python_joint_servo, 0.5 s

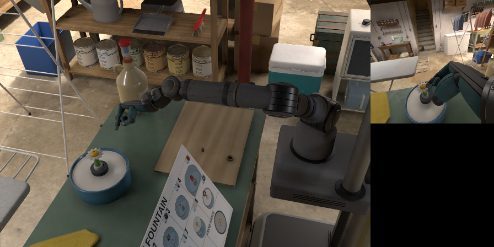R joints -64 49 -72 85 98 34 3, 653 229 247, 35 70 -62, 89 -45 0, 0, tips 18 37 68, 15 40 104, 5 37 62. Torso joints 522. Base. Camera 151 1020 1063, 25 -70 -67, -96 -28 -6
arm.servo_j([-1.110, 0.857, -1.252, 1.483, 1.704, 0.594, 0.052])
arm.gripper.move(0.000)
arm.move_thumb(0.018, 0.037, 0.068)
arm.move_index(0.015, 0.040, 0.104)
arm.move_middle(0.005, 0.037, 0.062)
torso.move(0.522)
base.move(0.000, 0.000, 0.000)

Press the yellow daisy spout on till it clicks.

arm.servo_j([-1.182, 0.794, -1.294, 1.571, 1.679, 0.595, 0.023])
arm.move_index(0.014, 0.041, 0.105)
